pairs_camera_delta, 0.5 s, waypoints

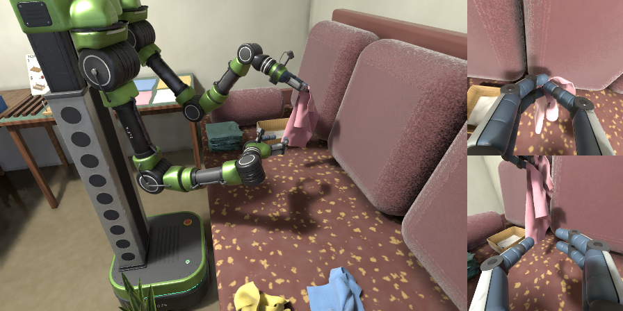R 162 -56 1009, 72 -33 62, 70 37 -61, 34, tips 0 -26 146, 12 25 147, -12 25 147. L 261 -255 1050, 84 37 39, 16 51 -84, 0, tips 0 6 145, 12 -4 147, -12 -4 147. Base. Camera 1454, -5 -84 -55

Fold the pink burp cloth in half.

R: position x=+0 y=+0 z=+0 grip=+1 thumb thumb_x=+0 thumb_y=-1 thumb_z=+0 index index_x=+0 index_y=+0 index_z=+0 middle middle_x=+0 middle_y=+0 middle_z=+0 | L: position x=+0 y=+0 z=+0 thumb thumb_x=+0 thumb_y=-25 thumb_z=-15 index index_x=+0 index_y=+22 index_z=-12 middle middle_x=+0 middle_y=+20 middle_z=-11 | base forward=+0 left=+0 turn_left=+0.0
